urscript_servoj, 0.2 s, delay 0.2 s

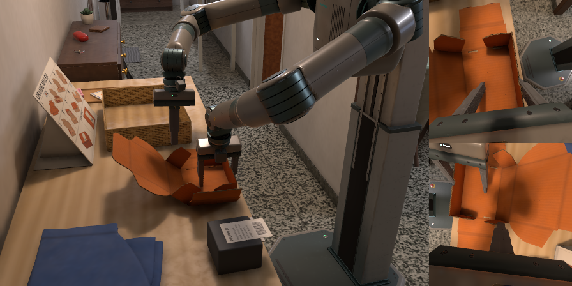R joints 71 30 -90 98 72 -73 -15, 600 -79 109, 6 17 -98, 99 -10 5, 0. L joints 76 28 -116 105 73 -48 -14, 494 53 18, -4 -27 -96, -99 10 2, 88. Torso joints 802. Base. Camera 846 1262 788, -24 -86 -45, -96 27 0
servoj([1.2438, 0.5184, -1.5694, 1.7160, 1.2617, -1.2754, -0.2557]) # right
rq_move(255) # right
servoj([1.3325, 0.4845, -2.0213, 1.8241, 1.2779, -0.8329, -0.2417]) # left
rq_move(79) # left
set_torso([0.802])
set_base([0.000, 0.000, 0.0000])

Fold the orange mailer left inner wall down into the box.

servoj([1.2121, 0.4966, -1.5763, 1.6339, 1.2309, -1.2346, -0.3056]) # right
rq_move(254) # right
servoj([1.3180, 0.4694, -2.0262, 1.7727, 1.3419, -0.8258, -0.3056]) # left
rq_move(75) # left
set_torso([0.801])
set_base([0.000, 0.000, -0.0002])
